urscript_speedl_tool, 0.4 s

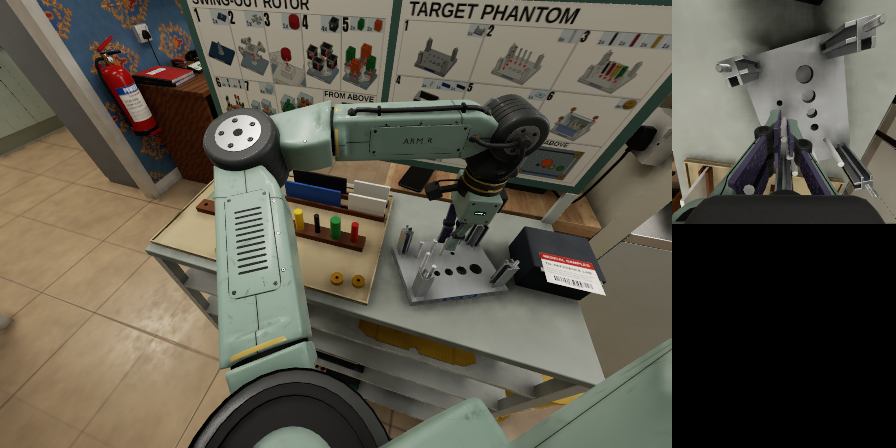R 240 416 341, 0 100 0, -13 0 -99, 7. Base. Head -23 47. Camera 1347, 0 73 68, 100 0 0

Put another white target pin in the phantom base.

speedl(in_tool([0.000, 0.001, 0.000, 0.00, 0.00, 0.00]), a=5)
rq_move(209)
set_base([0.000, 0.000, 0.000])
set_head([0.00, 0.00])
